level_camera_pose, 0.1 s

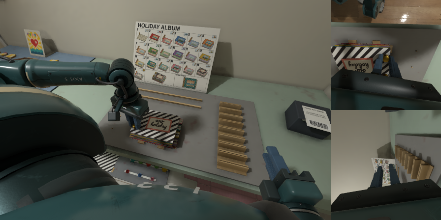R 265 341 174, 19 13 97, 9 98 -15, 18. L -111 412 329, 1 100 0, -89 1 46, 18. Base. Head 36 46. Camera 481, 0 72 70, 100 0 0
R566585293519513597509598485018 L472603332501600500411501546018 B500500500 E500500

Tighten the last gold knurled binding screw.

L472603332501600500412501548034
